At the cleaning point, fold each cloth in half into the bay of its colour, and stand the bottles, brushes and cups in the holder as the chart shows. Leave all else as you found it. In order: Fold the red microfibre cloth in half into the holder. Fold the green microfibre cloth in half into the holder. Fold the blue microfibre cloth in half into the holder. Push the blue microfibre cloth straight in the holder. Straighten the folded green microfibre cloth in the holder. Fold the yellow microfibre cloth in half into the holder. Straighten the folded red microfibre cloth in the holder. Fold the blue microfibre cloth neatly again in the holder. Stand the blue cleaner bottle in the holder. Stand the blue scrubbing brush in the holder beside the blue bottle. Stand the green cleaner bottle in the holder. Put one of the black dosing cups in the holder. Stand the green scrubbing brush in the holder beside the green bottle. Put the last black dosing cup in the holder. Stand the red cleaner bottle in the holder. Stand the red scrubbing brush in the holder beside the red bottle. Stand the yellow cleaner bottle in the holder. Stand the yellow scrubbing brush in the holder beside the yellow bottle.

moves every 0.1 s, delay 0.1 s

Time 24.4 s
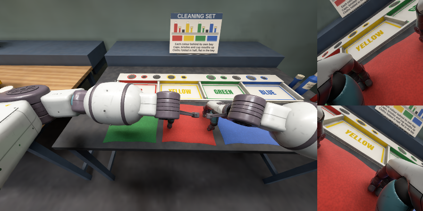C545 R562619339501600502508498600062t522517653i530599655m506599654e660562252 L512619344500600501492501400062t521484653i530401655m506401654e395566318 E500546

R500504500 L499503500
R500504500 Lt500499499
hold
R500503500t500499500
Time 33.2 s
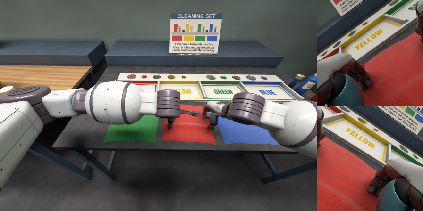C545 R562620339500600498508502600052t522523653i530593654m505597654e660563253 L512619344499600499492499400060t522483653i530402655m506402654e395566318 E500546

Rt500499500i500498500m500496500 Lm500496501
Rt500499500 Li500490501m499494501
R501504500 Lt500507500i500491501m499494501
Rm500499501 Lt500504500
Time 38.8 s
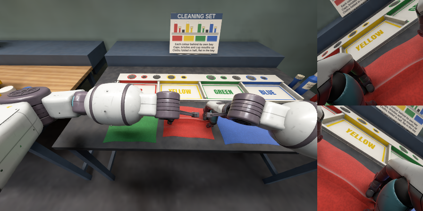C545 R562620339500600500507500600026t521536653i530582655m506582654e660563253 L513619344500600501492501400022t522459652i529418654m506414654e395567318 E500546

Rt502524492i500484495m500492497 Lt499506501i500501500m500499500
Rt502520493i500484495m500493498 Lt500499500m500501500
Rt501510497i500490497 L500505498t501493499i500505499m500503499
Rt500504500i500494499m500498500 Lt501488497i500508498m500505499
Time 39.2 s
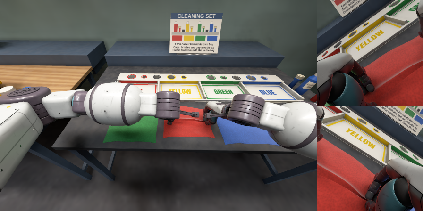C545 R562620339500600500508500600001t523554648i530574652m506575652e660563252 L513619344500600500492501400025t522461652i529418654m506414654e395567318 E500546

R500504499t500501500i500496499 L500504499
Rt500498501i500497500m500499500 Lt501492498
Rt500496502i500499501m500499501 L500504500t500499500i500501500
Rt499494502i500500501m500501501 L500504499t500504501i500499500m500501500
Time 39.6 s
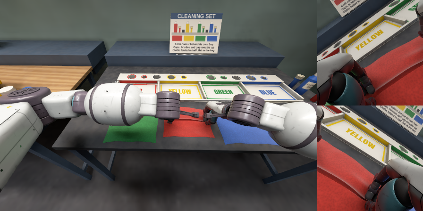C545 R562620339500600500508500600001t523553649i530573652m506574652e660563252 L513619343500600500492500400011t522451650i529424653m506417653e395567318 E500546

Rt499494502i500501501m500501501 L500505499t499505502i500498501
Rt499495502 Lt499506502i500498501
Rt500496502i500501501 Lt500501501i500501500m500502500
Rt500494502i500502501m500501501 Lt500495499i500505499m500504500
Rt499493502i500501501m500500501 Lt501486495i500511496m501508498
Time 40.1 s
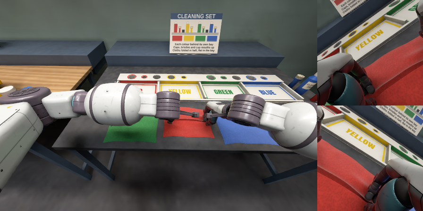C545 R562620339500600500508500600005t522548651i530573653m506575653e660563253 L513619344500600500492500400012t522452651i529423653m506417654e395567318 E500546

R501505499t500498501 Lt502479491i500516494m501511497
R501504499t500502500i500498500m500499500 L500504499t502481492i500514495
Rt500504499i500497499 Lt502486495i500509498
R500505500t501509497i500493498m500496499 Lt502485493i500512496m500504499
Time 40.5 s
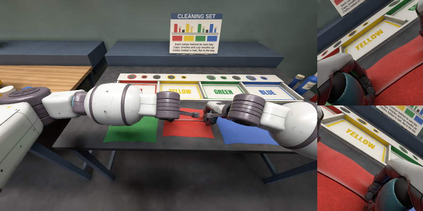C545 R562620339500600500507500600005t522548652i530574654m506574654e660563252 L513619343500600500492500400000t522444648i530429651m506426651e395567318 E500546

Rt501510496i500492497m500496498 L500505500t502484493i500513496m500505499
Rt502516494i500488496m500494498 Lt503482492i500514495
Rt503521491i499484494m501492497 Lm500504499
Rt503523490i499483493m501492497 L500504500i499514495m500505499
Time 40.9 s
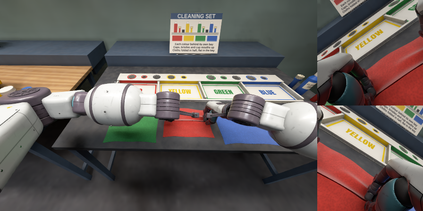C545 R562620339500600500508500600000t522552650i530572653m506572653e660563252 L512619343500600500492500400000t522441647i530431652m506428651e395567318 E500546

Rt503523490i499482493 Lt503484493
Rt503524489m500492496 Lm500505499
Ri500481493 Lt504483493i498516494m500505499
R501505499m500491496 L500505500t504483492
Lt504482492i499517493m500506498
Rt503524489
Ri500480492
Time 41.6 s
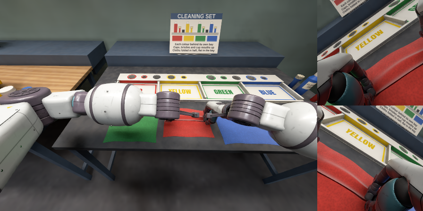C545 R562620339500600500508500600000t522553651i529572654m505571653e660563253 L513619344500600500492500400000t520441648i530431653m506429652e395567318 E500546

Rt503525489
Lt504481491i498518493m501506498
Rm501492497
R499504499 L500505499
